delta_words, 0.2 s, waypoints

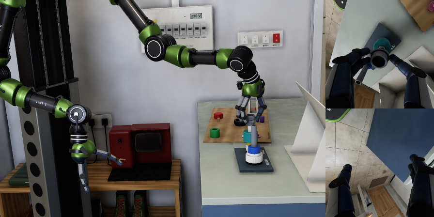R -250 623 1458, 55 83 -4, 78 -50 38, 126, tips 0 -75 146, 12 74 147, -12 74 147. L 305 474 1574, -10 99 -6, 89 12 44, 42, tips 0 30 145, 12 -30 147, -12 -27 146. Base. Camera 1500, -1 26 97, 100 5 0

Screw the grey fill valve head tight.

R down 1 tipaway 0t500500500i500500500m500500500 L right 1 up 4 away 2 tipnear 3 ccw 39 tipleft 4 close 1t500499500i500500500m500500500 B500500500
